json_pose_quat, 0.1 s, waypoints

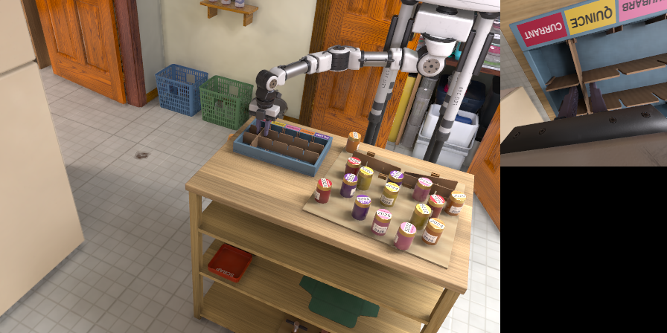R 662 -521 897, 0 0 -100, -1 100 0, 22. Base. Camera 1973 -10 1783, -73 -31 -60, -43 90 6
{"arm": {"position": [0.662, -0.521, 0.897], "rotation": [0.001, 0.006, -1.000, 0.000], "gripper": 0.022}, "base": [0.000, 0.000, 0.000]}

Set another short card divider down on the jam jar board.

{"arm": {"position": [0.661, -0.510, 0.940], "rotation": [-0.001, 0.006, -1.000, 0.002]}, "base": [-0.001, 0.001, 0.000]}
